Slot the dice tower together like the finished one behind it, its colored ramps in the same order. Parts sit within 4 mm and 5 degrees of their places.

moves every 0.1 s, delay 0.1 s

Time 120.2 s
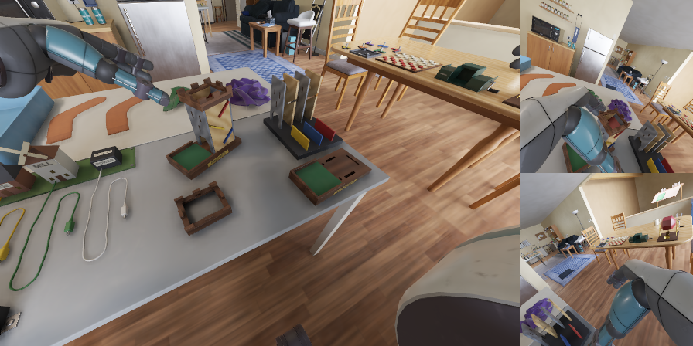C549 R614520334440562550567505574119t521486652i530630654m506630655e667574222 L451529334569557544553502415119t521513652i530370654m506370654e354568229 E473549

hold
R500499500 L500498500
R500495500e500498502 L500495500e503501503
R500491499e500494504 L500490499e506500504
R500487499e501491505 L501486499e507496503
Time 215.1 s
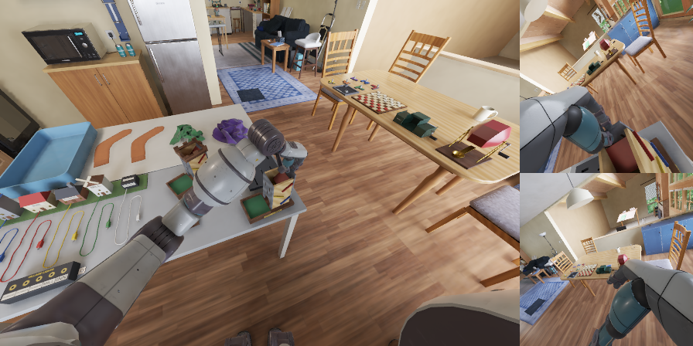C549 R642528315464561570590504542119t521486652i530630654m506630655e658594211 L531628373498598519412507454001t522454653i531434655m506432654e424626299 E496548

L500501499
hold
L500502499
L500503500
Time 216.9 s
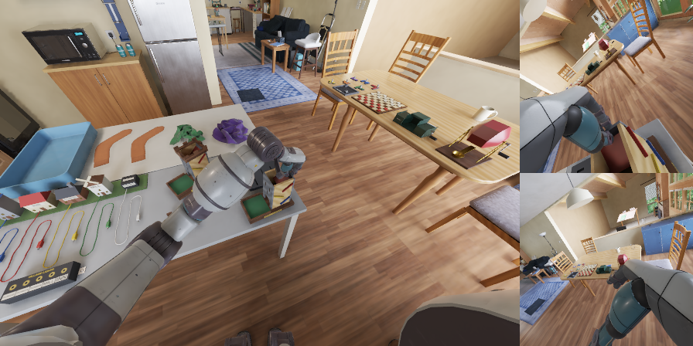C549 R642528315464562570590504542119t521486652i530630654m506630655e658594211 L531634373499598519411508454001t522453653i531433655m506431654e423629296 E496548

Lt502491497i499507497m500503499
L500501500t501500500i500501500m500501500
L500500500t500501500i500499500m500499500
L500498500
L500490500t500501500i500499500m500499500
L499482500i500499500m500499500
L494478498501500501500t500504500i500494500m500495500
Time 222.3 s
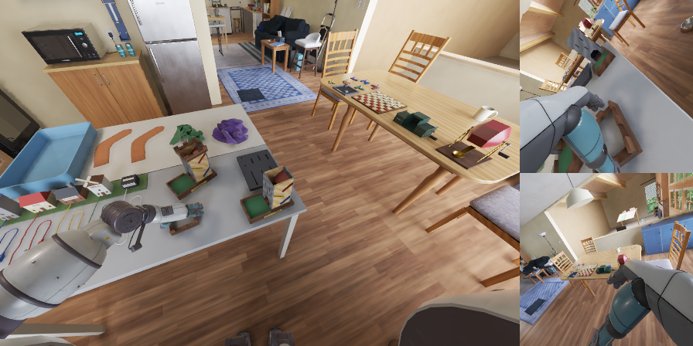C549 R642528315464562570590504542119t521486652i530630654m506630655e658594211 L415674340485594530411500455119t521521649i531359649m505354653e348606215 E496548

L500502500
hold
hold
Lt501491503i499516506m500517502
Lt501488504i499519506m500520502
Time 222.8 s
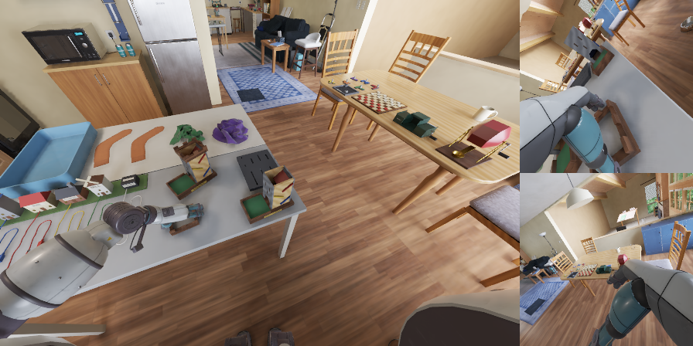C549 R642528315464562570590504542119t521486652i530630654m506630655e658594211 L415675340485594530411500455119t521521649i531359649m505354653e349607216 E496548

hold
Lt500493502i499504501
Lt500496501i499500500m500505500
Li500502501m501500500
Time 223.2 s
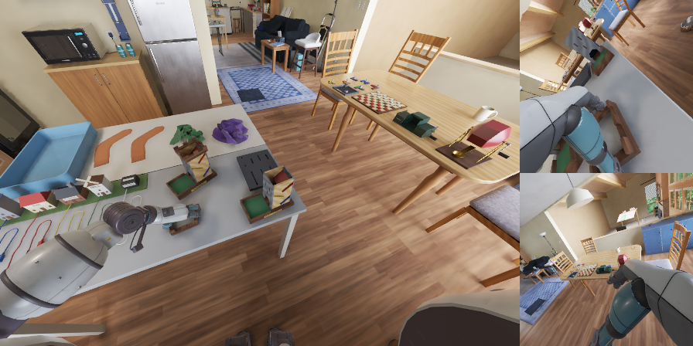C549 R642528315464562570590504542119t521486652i530630654m506630655e658594211 L415675340485594530411500455119t521513652i530374654m505374655e349607216 E496548

Lt500490502i500509502m500502500
Lt500482504i500513503m500504501
Lt500477505i499517503m500507501
Lt500478504
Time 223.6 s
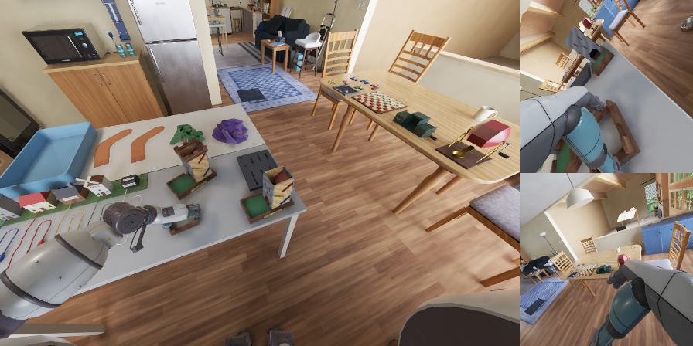C549 R642528315464562570590504542119t521486652i530630654m506630655e658594211 L415675340485594530411500455116t521510653i530374654m506374655e349607216 E496548

Lt501478504
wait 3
L500499500
L500491500
L501483500
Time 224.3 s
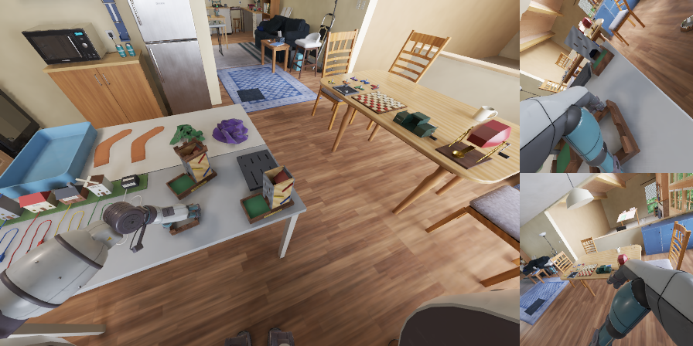C549 R642528315464562570590504542119t521486652i530630654m506630655e658594211 L415675340484594530411500455116t521510653i530374654m506374655e348606216 E496548

L508478502
L517477505
L529474508
L539471511e514519524
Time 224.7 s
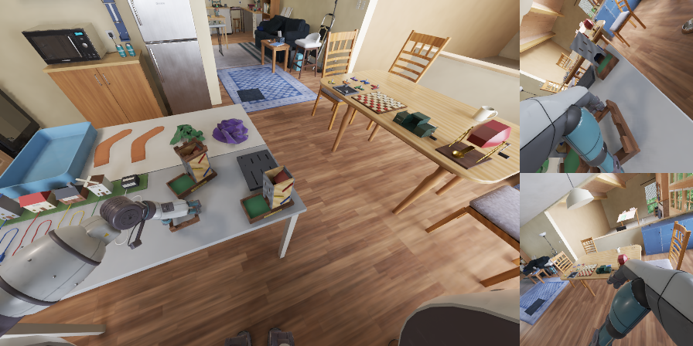C549 R642528315464562570590504542119t521486652i530630654m506630655e658594211 L418667341485594530411500455116t521510653i530374654m506374655e348606218 E496548

L544470512e518522531
L545469513e521524534
L546470512500501500500e524524537
L546468512e526522540
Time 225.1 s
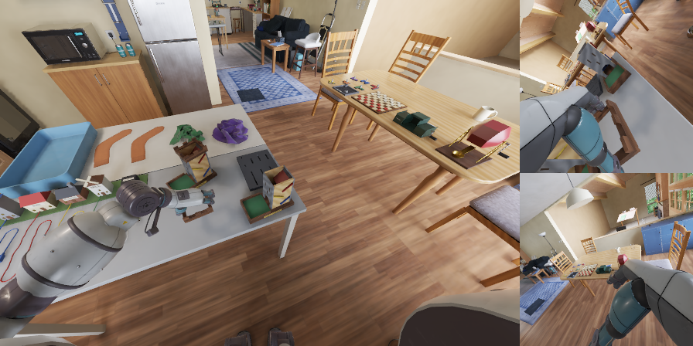C549 R642528315464562570590504542119t521486652i530630654m506630655e658594211 L436654346484594530411500455116t521510653i530374654m506374655e356616229 E496548

L546469512e528520542
L547470512e531518544
L547469512e533515546
L547470511e535513546
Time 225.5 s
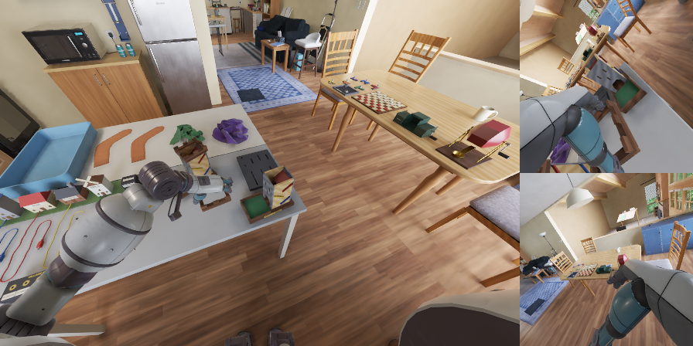C549 R642528315464562570590504542119t521486652i530630654m506630655e658594211 L456641351484594530410499456116t521510653i530374654m506374655e368624248 E496548

L547471511e537510547
L547472511e539507547
L549474511e541504546
L550477511500501499500e543502544
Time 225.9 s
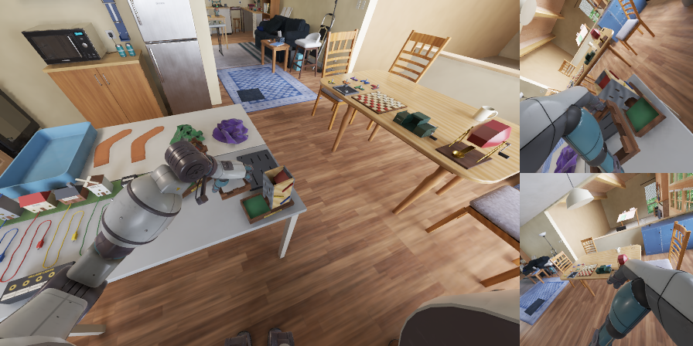C549 R642528315464562570590504542119t521486652i530630654m506630655e658594211 L473630355484594530410499456116t521510653i530374654m506374655e384629268 E496548

L552481512e545501540
L553488511e546501535
L552496511e544501528
L549504511e540502520
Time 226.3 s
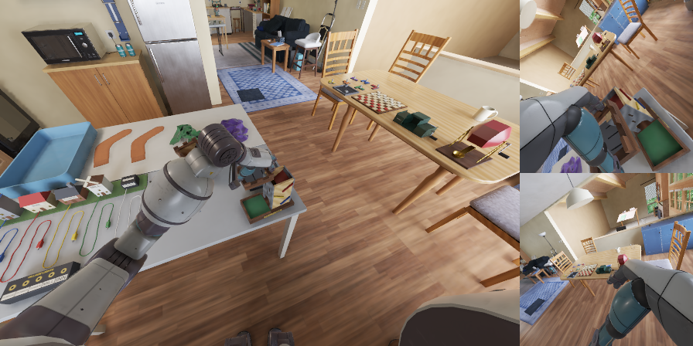C549 R642528315464562570590504542119t521486652i530630654m506630655e658594211 L498620361485594530410500456116t521510653i530374654m506374655e403629285 E496548

L541508510
L533508509
L523507507
L515504505
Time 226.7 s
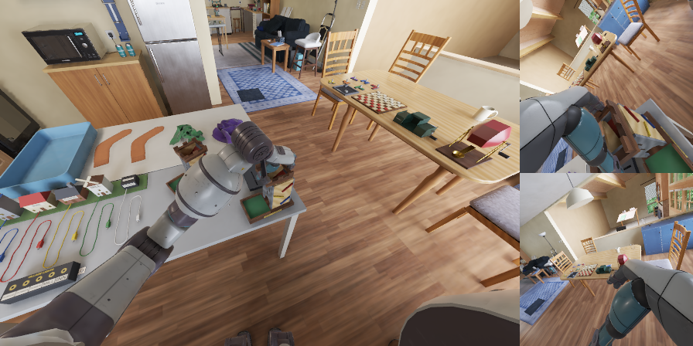C549 R642528315464562570590504542119t521486652i530630654m506630655e658594211 L516623365485594530410499456116t521510653i530374654m506374655e418630292 E496548

L507502503
L502501501500501500500
hold
hold
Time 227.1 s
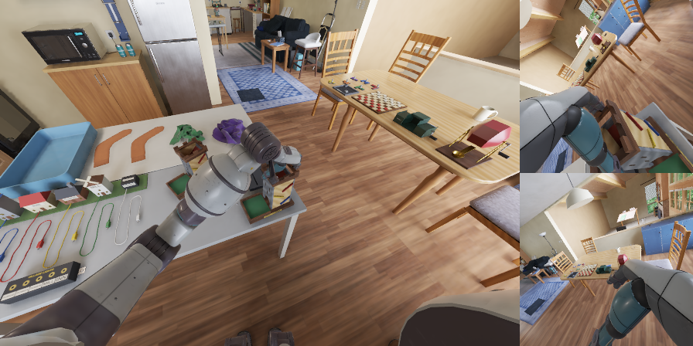C549 R642528315464562570590504542119t521486652i530630654m506630655e658594211 L520624367485594530410500457116t521510653i530374654m506374655e422630293 E496548

L499505499501500500500
L499510499t501480503i500517503m499508500
L499512499501500500500
L499510500
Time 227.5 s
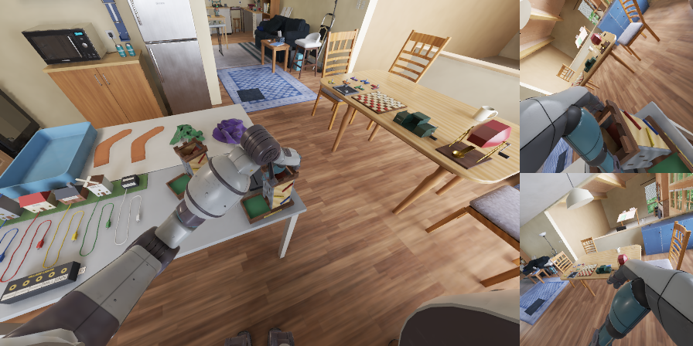C549 R642528315464562570590504542119t521486652i530630654m506630655e658594211 L520625366485594531410500457116t521510653i530374654m506374655e421631292 E496548

L500511500
L500510500e497501497
L500506500
hold
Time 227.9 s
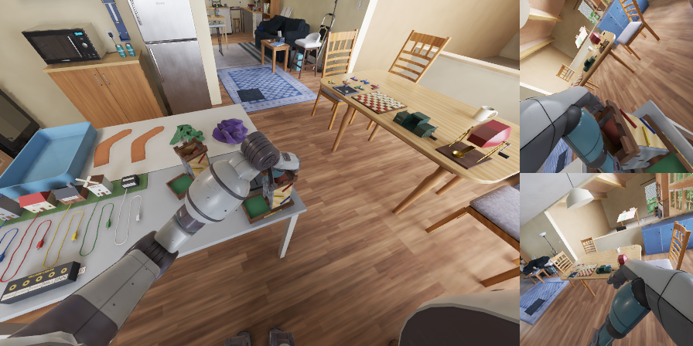C549 R642528315464562570590504542119t521486652i530630654m506630655e658594211 L520630366485594531410500457114t521510653i530375654m505375654e420633290 E496548

hold
Lt497508498i501490497m500489499
Lt497507498i502490497
Lt497507498i502490497m501489498
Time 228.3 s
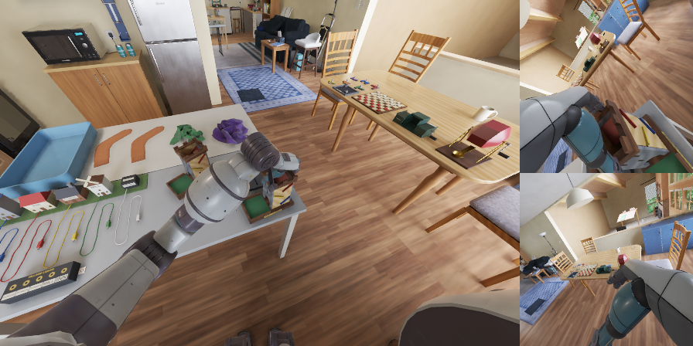C549 R642528315464562570590504542119t521486652i530630654m506630655e658594211 L520631366485594531410500457119t519513652i530371653m505370654e419633290 E496548

Lt497511495i502490496m500489497
Lt498511495i500493497m500493499
Lt500505498
Lt501498501i499499500m500498501
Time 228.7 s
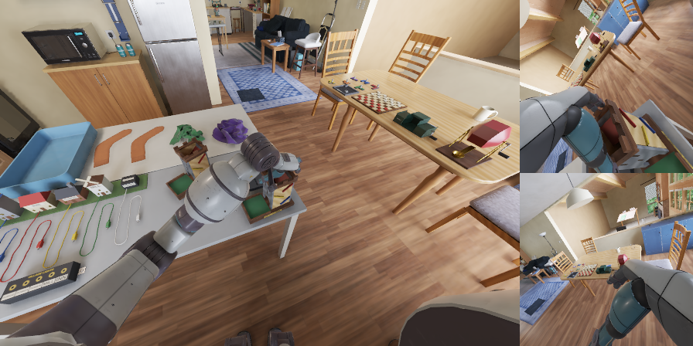C549 R642528315464561570590504542119t521486652i530630654m506630655e658594211 L520631366485594531410500457119t516525647i532359649m505358652e419633289 E496548

Lt502496502m501497500
hold
Lt501497501
Lt500498501
hold
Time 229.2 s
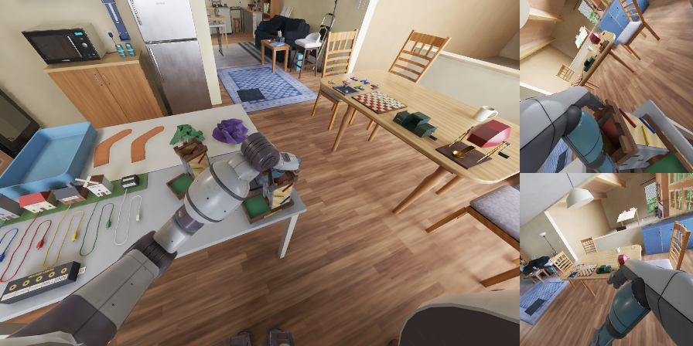C549 R642528315464562570590504542119t521486652i530630654m506630655e658594211 L520631366485594531410500457119t518521649i531361650m506355652e419633289 E496548

L500499500
L500492500
L500484500
L500477500
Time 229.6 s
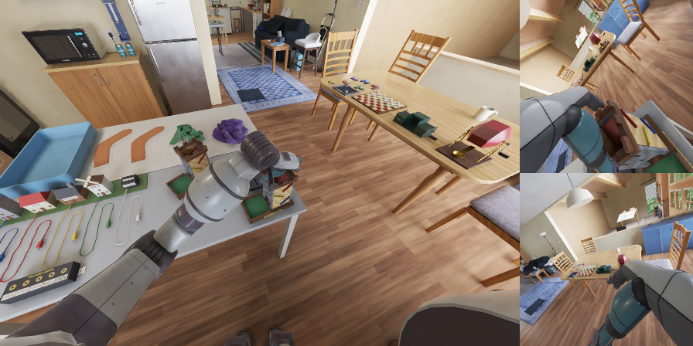C549 R642528315464562570590504542119t521486652i530630654m506630655e658594211 L520629366485594532410500457119t518520649i531361650m506355652e420632290 E496548

L499475499
L494477496
L487480491
L476481485e482495499
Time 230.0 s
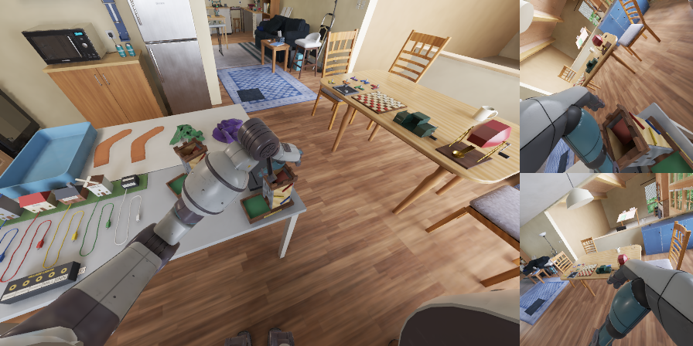C549 R642528315464561570590504542119t521486652i530630654m506630655e658594211 L519620366485594532410500457119t518520649i531361650m506355652e421629294 E496548

L468479480e475494496
L464477478e473494494
L464477477e474494494
L466478479499499501500
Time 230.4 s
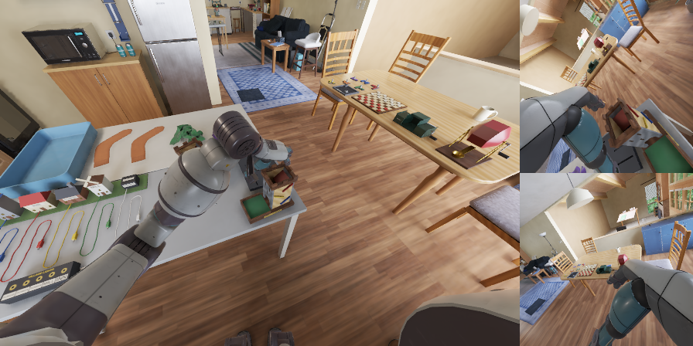C549 R642528315464561570590504543119t521486652i530630654m506630655e658594211 L505609357485594532410501457119t518520649i531361650m506355652e412628293 E496548

L469479481
L474482484
L479487486
L485491490
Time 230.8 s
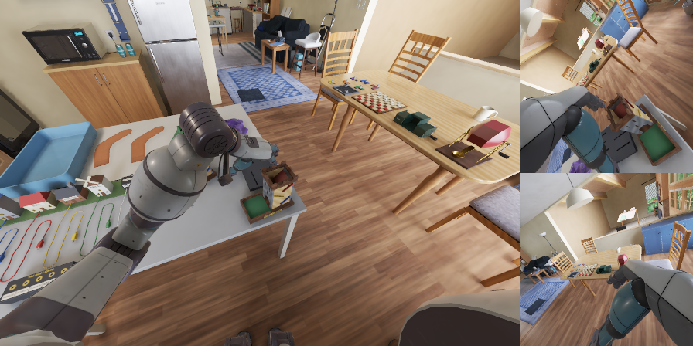C549 R642528315464561570590504543119t521486652i530630654m506630655e658594211 L493601349485594532410500457119t518520649i531361650m506355652e402625290 E496548

L489493494
hold
L499499499500500500500
hold
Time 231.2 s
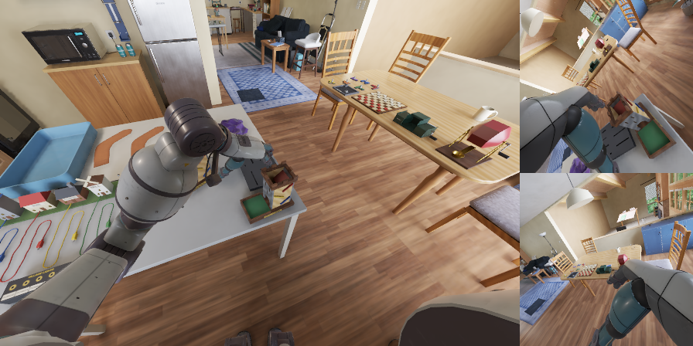C549 R642528315464561570590504543119t521486652i530630654m506630655e658594211 L489599347485594531410500456119t518520649i531361650m506355652e399624289 E496548

L500500500
hold
hold
hold
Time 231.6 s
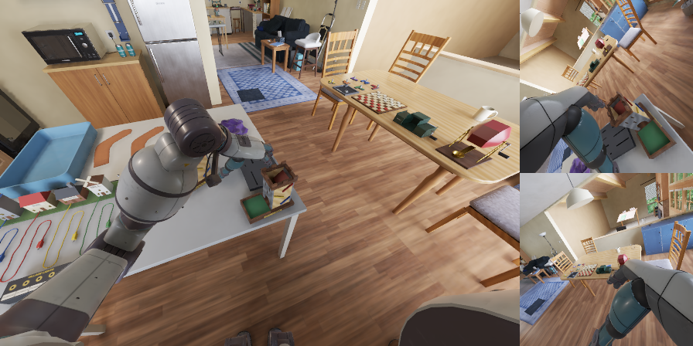C549 R642528315464561570590504542119t521486652i530630654m506630655e658594211 L489599347485594532410500456119t518520649i531361650m506355652e399624289 E496548

hold
hold
hold
hold
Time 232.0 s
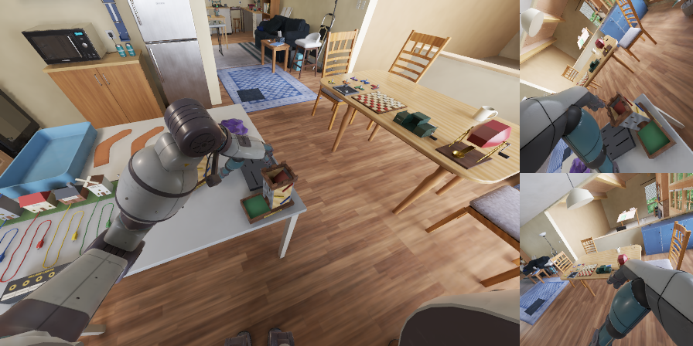C549 R642528315464562570590504542119t521486652i530630654m506630655e658594211 L489599347485594532410500456119t518520649i531361650m506355652e399624289 E496548

done
